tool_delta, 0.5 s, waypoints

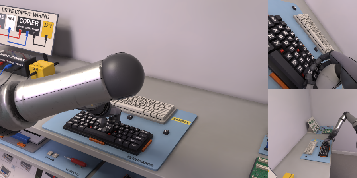R -93 629 869, 1 100 0, 51 -1 86, 5, tips 15 26 91, 16 49 92, 6 38 53, -9 36 47. Base. Camera 671, -1 48 88, 100 2 0

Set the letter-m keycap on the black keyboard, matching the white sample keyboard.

R499500512500500500495t500506497i501495497m500500501r500500500 B500500500
